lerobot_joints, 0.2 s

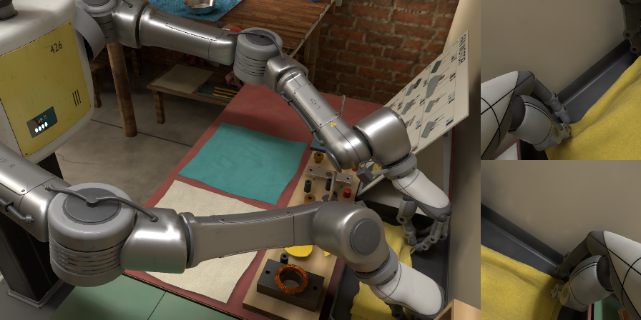R joints 80 29 -82 57 58 -49 60, 894 -101 31, 7 7 -100, 100 0 7, 0, tips 18 44 133, 24 60 135, 6 62 136, -11 55 131. L joints 78 27 -76 55 61 -46 46, 893 82 30, 6 -8 -99, -98 17 -7, 0, tips 18 -46 133, 24 -61 135, 6 -58 135, -11 -54 132. Torso joints 561. Base. Camera 786 -561 677, -30 72 -63, 92 39 1
{"right_j1.pos": 80.2, "right_j2.pos": 29.0, "right_j3.pos": -81.7, "right_j4.pos": 57.3, "right_j5.pos": 57.5, "right_j6.pos": -48.6, "right_j7.pos": 60.4, "right_grip.pos": 0, "right_thumb_x.pos": 17.6, "right_thumb_y.pos": 44.4, "right_thumb_z.pos": 133.0, "right_index_x.pos": 24.2, "right_index_y.pos": 59.6, "right_index_z.pos": 135.3, "right_middle_x.pos": 6.2, "right_middle_y.pos": 62.2, "right_middle_z.pos": 136.0, "right_ring_x.pos": -11.0, "right_ring_y.pos": 54.7, "right_ring_z.pos": 131.0, "left_j1.pos": 78.5, "left_j2.pos": 27.4, "left_j3.pos": -75.8, "left_j4.pos": 55.1, "left_j5.pos": 61.0, "left_j6.pos": -46.2, "left_j7.pos": 45.9, "left_grip.pos": 0, "left_thumb_x.pos": 17.9, "left_thumb_y.pos": -45.8, "left_thumb_z.pos": 132.7, "left_index_x.pos": 24.4, "left_index_y.pos": -60.6, "left_index_z.pos": 135.2, "left_middle_x.pos": 5.8, "left_middle_y.pos": -58.5, "left_middle_z.pos": 134.8, "left_ring_x.pos": -11.2, "left_ring_y.pos": -54.2, "left_ring_z.pos": 131.6, "t1.pos": 561.3, "forward.pos": 0.0, "left.pos": 0.0, "turn_left.pos": 0.0}

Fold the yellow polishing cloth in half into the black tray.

{"right_j1.pos": 80.2, "right_j2.pos": 29.0, "right_j3.pos": -81.7, "right_j4.pos": 57.3, "right_j5.pos": 57.5, "right_j6.pos": -48.5, "right_j7.pos": 60.4, "right_grip.pos": 0, "right_thumb_x.pos": 16.6, "right_thumb_y.pos": 41.4, "right_thumb_z.pos": 133.0, "right_index_x.pos": 24.2, "right_index_y.pos": 60.6, "right_index_z.pos": 134.3, "right_middle_x.pos": 6.2, "right_middle_y.pos": 62.2, "right_middle_z.pos": 135.0, "right_ring_x.pos": -11.0, "right_ring_y.pos": 62.7, "right_ring_z.pos": 131.0, "left_j1.pos": 78.5, "left_j2.pos": 27.3, "left_j3.pos": -75.8, "left_j4.pos": 55.1, "left_j5.pos": 61.0, "left_j6.pos": -46.2, "left_j7.pos": 45.9, "left_grip.pos": 0, "left_thumb_x.pos": 16.9, "left_thumb_y.pos": -41.8, "left_thumb_z.pos": 132.7, "left_index_x.pos": 24.4, "left_index_y.pos": -60.6, "left_index_z.pos": 134.2, "left_middle_x.pos": 6.8, "left_middle_y.pos": -61.5, "left_middle_z.pos": 134.8, "left_ring_x.pos": -11.2, "left_ring_y.pos": -62.2, "left_ring_z.pos": 131.6, "t1.pos": 561.3, "forward.pos": 0.0, "left.pos": 0.0, "turn_left.pos": 0.0}
